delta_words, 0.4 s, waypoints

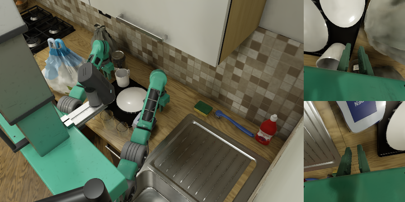R -8 1135 889, 0 100 -1, -76 1 65, 18. L -326 1153 1168, 0 100 0, -76 0 65, 21. Base. Camera 1236, -3 76 64, 100 4 0

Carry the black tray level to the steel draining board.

R left 54 down 25 away 68 tipaway 1 open 1 L left 7 down 51 away 3 close 3 B500500500
